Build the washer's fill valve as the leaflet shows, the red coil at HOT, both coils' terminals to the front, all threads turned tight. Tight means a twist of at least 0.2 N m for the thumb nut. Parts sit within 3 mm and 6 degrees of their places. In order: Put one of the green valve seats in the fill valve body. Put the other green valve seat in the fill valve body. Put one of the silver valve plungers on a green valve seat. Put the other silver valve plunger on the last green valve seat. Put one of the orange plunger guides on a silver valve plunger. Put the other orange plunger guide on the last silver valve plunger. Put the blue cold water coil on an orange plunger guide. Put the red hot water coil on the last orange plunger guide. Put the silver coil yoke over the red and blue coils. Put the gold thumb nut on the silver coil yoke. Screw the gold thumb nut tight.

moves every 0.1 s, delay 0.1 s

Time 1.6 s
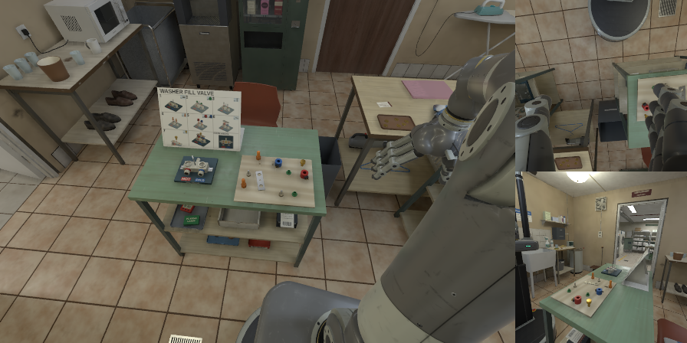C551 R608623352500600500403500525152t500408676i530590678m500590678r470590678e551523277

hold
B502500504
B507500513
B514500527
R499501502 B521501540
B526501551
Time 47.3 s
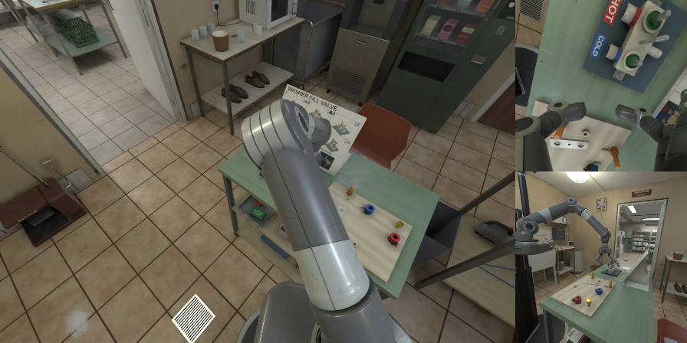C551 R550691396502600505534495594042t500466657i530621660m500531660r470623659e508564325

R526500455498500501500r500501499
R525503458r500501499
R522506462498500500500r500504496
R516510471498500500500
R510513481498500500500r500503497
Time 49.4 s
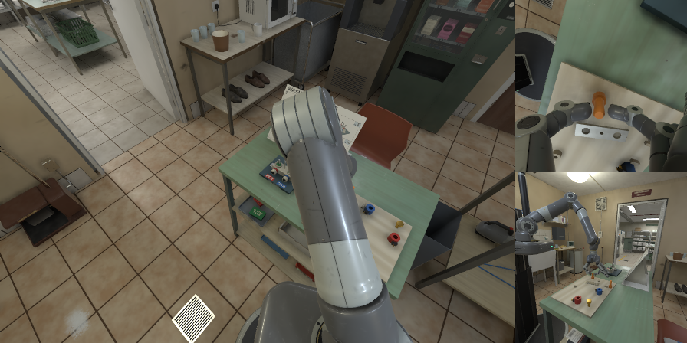C551 R565706369501600501534498594021t500475658i530624657m500519660r470621661e520559326

Rt500504500m500495500
Rt500504499m500495500
Rt500504499m500495500
Rt500501499m500498499
Rt500502498i500496504m500495497r500501499
Rt500504497i500493506m500493495r500497503
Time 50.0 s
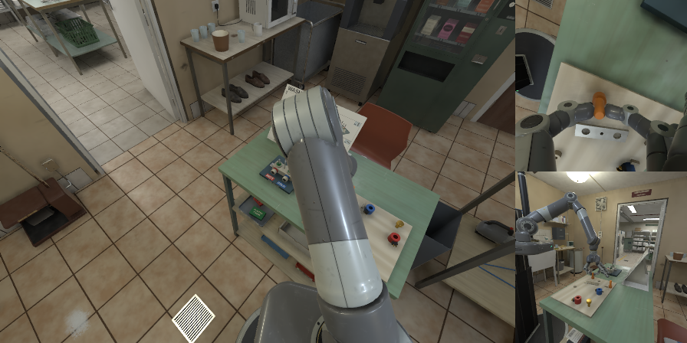C551 R565705369501600502534498594013t500479659i530624657m500514661r470621661e520559326

Rr500493505
Rt500505498i500492506m500492496r500492506
R500496500i500492506r500492506
R500492500i500492506r500492505
R500489500i500492505r500494504
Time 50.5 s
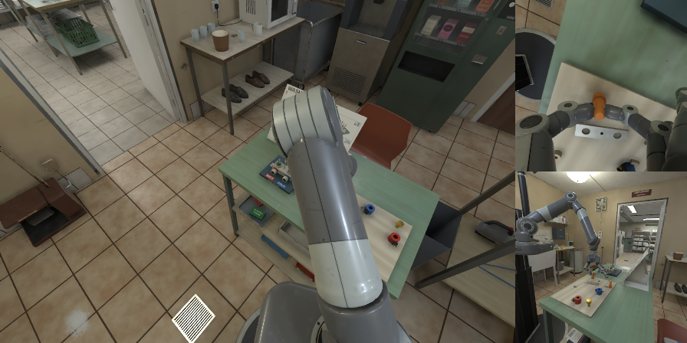C551 R565705369501600502534498594011t500479657i530615665m500514659r470612667e520559326

R501487500i500492505r500497502
R501489499i500492505r500495503
R500493499i500492504r500497502
R500496500
hold
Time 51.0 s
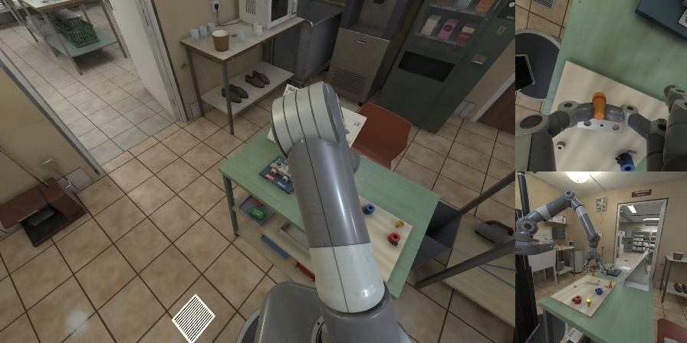C551 R565699369501600502534498594011t500479658i530603673m500514660r470604673e519555323

R500500500i500495502
hold
R500500500
R499495502
R496490506
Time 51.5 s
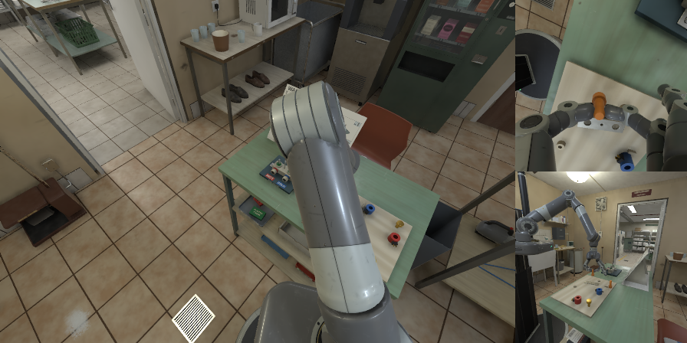C551 R565699369501600502534498594011t500479658i530595676m500514660r470604673e519555323

R490486514
R485483522
R479481532e483505498
R476481537e482509500
R473482539e484510502
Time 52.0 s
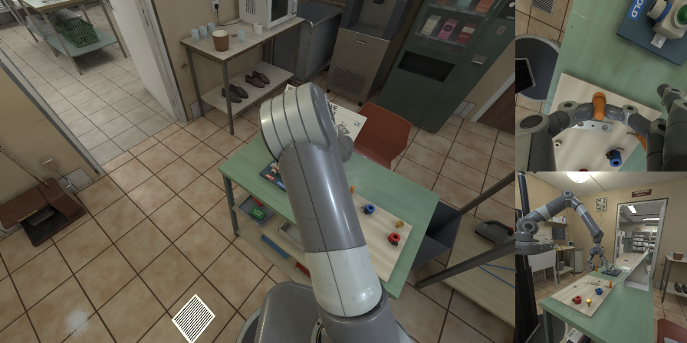C551 R559691379501600502534498594011t500479658i530595676m500514660r470604673e513555320

R473482540e487511503
R473483540501500500500e489513505
R473484540
R472485541
R472486541
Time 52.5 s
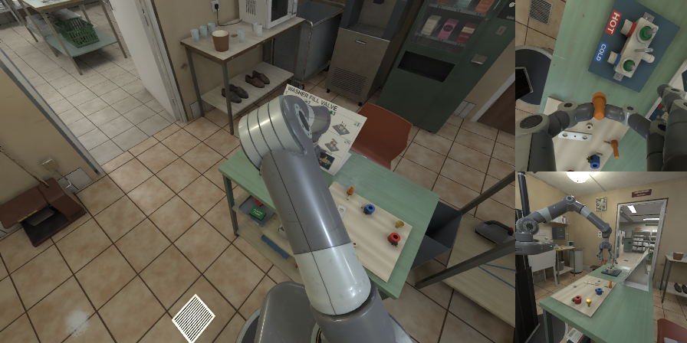C551 R544681401501600502534498594011t500479658i530595676m500514660r470604673e507562323

R473489541501501500500
R473492541
R475500537
R479509532
R487517521
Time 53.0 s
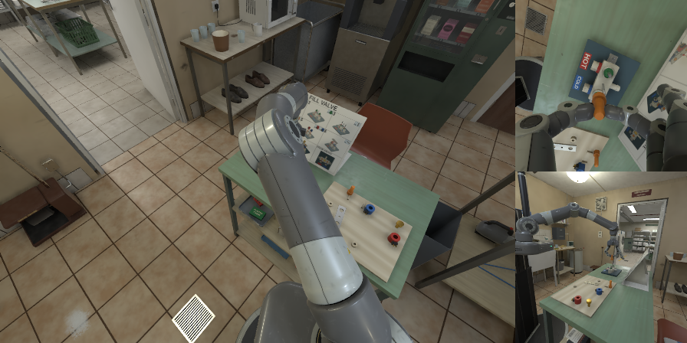C551 R529676423502600502535498594011t500479658i530595676m500514660r470604673e506575331

R493520510
R498517503e497512504
R500511501
R501506500
hold
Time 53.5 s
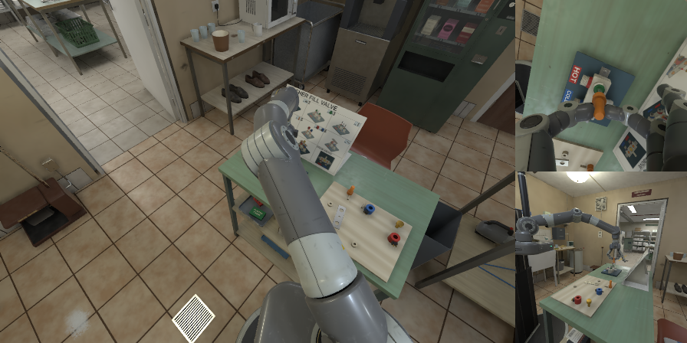C551 R525685429502600502535497594011t500479658i530595676m500514660r470604673e506584335

hold
hold
R499501500
R499502500
R500504500
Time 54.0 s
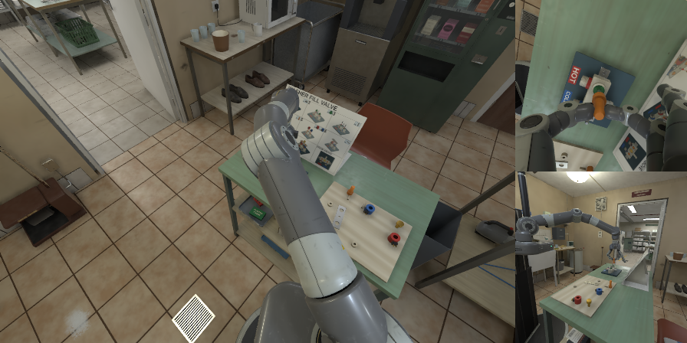C551 R525686429501600503535497594011t500479658i530595676m500514660r470604673e506584335

R501505500
R501507499
R500508499
R500510500
R500510500
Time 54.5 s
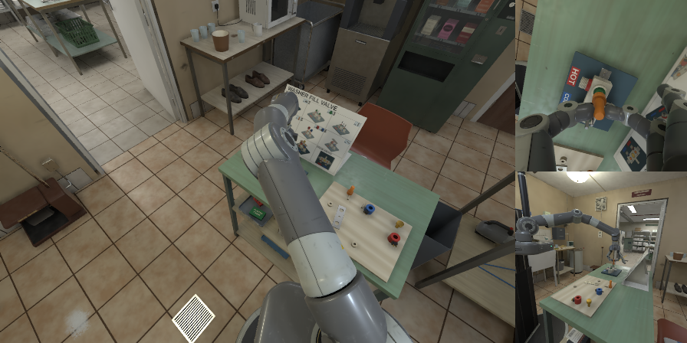C551 R525690429501600503535497594011t500479658i530595676m500514660r470604673e506586336

R501511500
R500510500
R500509500
R500507500
R500504500
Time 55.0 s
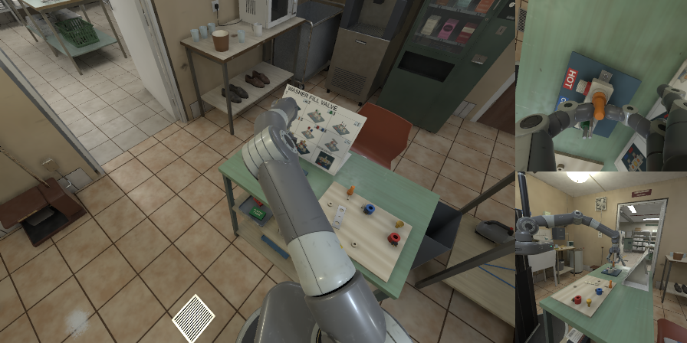C551 R525695429501600503535497594011t500479658i530595676m500514660r470604673e506589337

hold
R500501499
hold
Rt500503499m500494497
R500500500t500501500m500498499
Rt500499500m500501500
R500499500t500498500m500502500
Rt500496500m500503500
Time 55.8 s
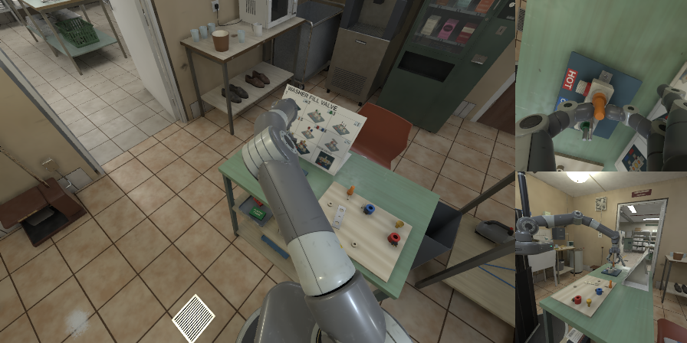C551 R525696429501600503535497594013t500478658i530595676m500515660r470604673e506589337

R500495500t500495500m500504500
R502490498t500488502i500514493m500514500r500510493
R508485490500501500500t500490500i500520489m500514500r500515489
R515483481500502500500i500522486r500515489
R525483474500503500500t500497499i500515489r500512491
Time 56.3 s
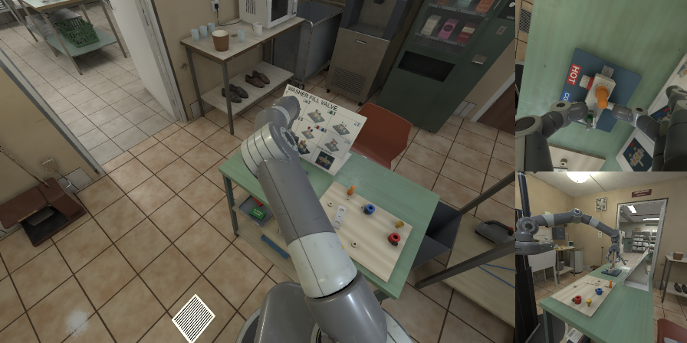C551 R527691426501600503536497593037t500468658i530610669m500528660r470614666e506585335

R534485471499504500500t500499500i500511491m500502500r500508494e502473488
R539487471499504500500e505476490
R541488472499504500500i500504496r500502498e510477492
R543489474499505500500i500502498e514480495
R545491476499505500500r500501499e516484497
